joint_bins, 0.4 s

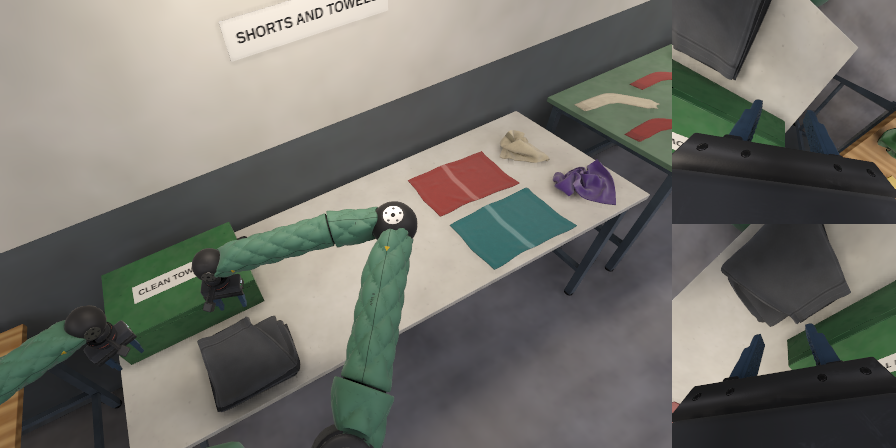R joints 114 45 -105 122 -75 83 -87, 636 -136 292, 0 0 -100, 34 94 0, 58. L joints 112 51 -103 124 -77 86 -89, 624 183 291, 0 0 -100, -35 94 0, 58. Torso joints 671. Base. Camera -103 -247 1317, 63 -22 -75, -45 -89 -11

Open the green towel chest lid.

128 128 128 128 128 128 128 135 128 128 128 129 128 128 128 135 128 170 164 128
